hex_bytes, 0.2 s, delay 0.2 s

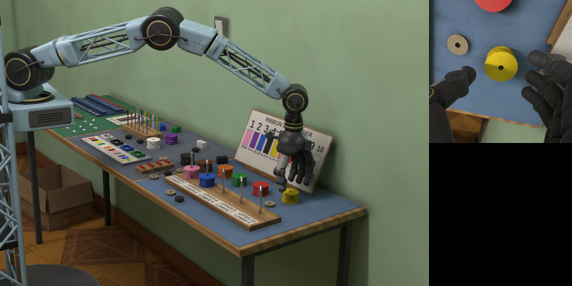R 257 751 1930, 0 100 0, 65 0 76, 71, tips 0 -48 176, 30 46 178, 0 46 178, -30 46 178. Base. Camera 821, 0 31 95, 100 -1 0

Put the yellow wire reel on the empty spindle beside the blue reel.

8008028F08008008008E28008218008007DC8008007DC8018007E37FE800800800
